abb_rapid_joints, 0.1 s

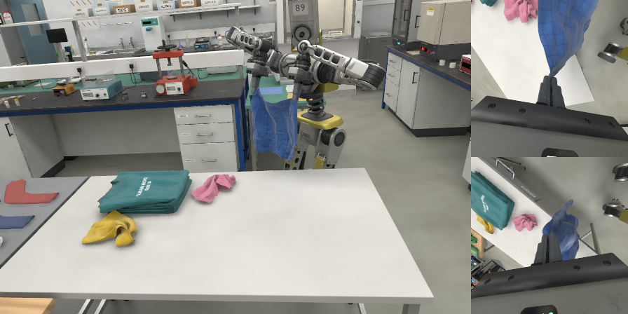R joints 127 15 -98 107 105 -78 170, 390 17 1161, 34 6 -94, -92 -17 -34, 2. L joints 108 70 -73 133 98 -105 -17, 348 263 1161, 34 6 -94, -93 -16 -34, 2. Torso joints 455. Base. Camera 1293 1350 1571, -45 -79 -42, -84 53 -8
T_ROB_R: MoveAbsJ [127.2,15.2,-98.2,106.8,105.1,-78.4,169.7], vmax, fine, tool0;
T_ROB_R: g_MoveTo 2.4;
T_ROB_L: MoveAbsJ [107.7,70.0,-72.6,132.6,98.5,-104.7,-17.5], vmax, fine, tool0;
T_ROB_L: g_MoveTo 1.8;
Set_torso [454.5];
Set_base [0.0,0.0,0.0];

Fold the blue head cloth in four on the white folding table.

T_ROB_R: MoveAbsJ [127.2,14.9,-98.2,106.5,105.1,-78.5,169.7], vmax, fine, tool0;
T_ROB_R: g_MoveTo 3.0;
T_ROB_L: MoveAbsJ [107.6,70.0,-72.6,132.6,98.4,-104.6,-17.7], vmax, fine, tool0;
T_ROB_L: g_MoveTo 0.0;
Set_base [-2.8,0.0,3.3];
